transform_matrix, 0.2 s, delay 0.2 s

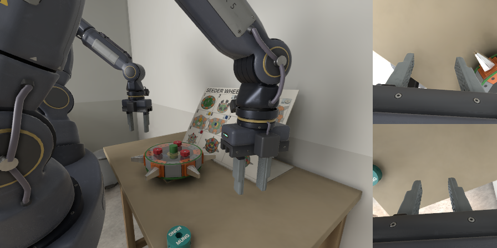R 428 -283 101, 0 0 -100, 96 -28 0, 38. L 338 213 113, 0 0 -100, 67 -74 0, 60. Base. Camera 175 -487 300, 47 85 -24, 87 -49 -2
right matrix: 0.281 0.960 0.000 0.428 0.960 -0.281 0.001 -0.283 0.001 0.000 -1.000 0.101; gripper: 0.038
left matrix: 0.740 0.673 -0.002 0.338 0.673 -0.740 -0.005 0.213 -0.005 0.002 -1.000 0.113; gripper: 0.060
base: 0.000 0.000 0.000

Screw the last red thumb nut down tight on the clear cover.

left matrix: 0.334 0.942 -0.003 0.335 0.942 -0.334 -0.003 0.267 -0.003 -0.002 -1.000 0.101
